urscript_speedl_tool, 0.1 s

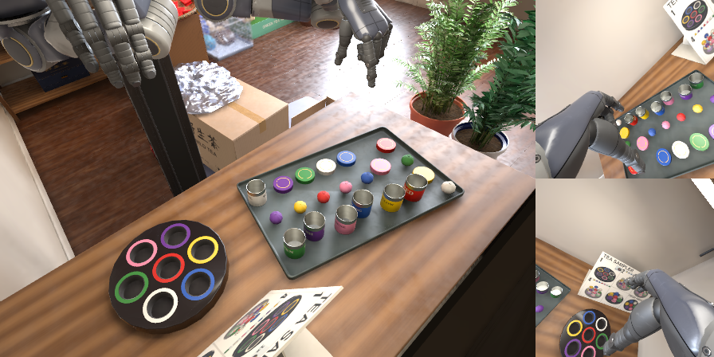R -173 155 364, 0 100 0, 49 0 -87, 96, tips 15 -12 123, 21 106 124, 4 106 125, -13 107 122, -28 104 102. L 152 330 599, 0 100 0, -48 0 88, 63, tips 15 8 124, 15 -96 126, 6 -44 75, -10 -40 67, -21 -39 60. Base. Camera 624, -5 73 69, 100 8 0

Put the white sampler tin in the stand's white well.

speedl(in_tool([0.000, 0.000, 0.000, 0.00, 0.00, 0.00]), a=5) # right
rq_move(0) # right
set_thumb([0.000, 0.000, 0.000]) # right
set_index([0.000, 0.000, 0.000]) # right
set_middle([0.000, 0.000, 0.000]) # right
set_ring([0.000, 0.000, 0.000]) # right
set_little([0.000, 0.000, 0.000]) # right
speedl(in_tool([0.184, 0.015, 0.125, 0.05, 0.00, 0.33]), a=5) # left
rq_move(127) # left
set_thumb([0.000, -0.024, 0.002]) # left
set_index([0.000, 0.000, 0.000]) # left
set_middle([0.000, 0.000, 0.000]) # left
set_ring([0.000, 0.000, 0.000]) # left
set_little([0.000, 0.000, 0.000]) # left
set_base([0.000, 0.000, 0.00])
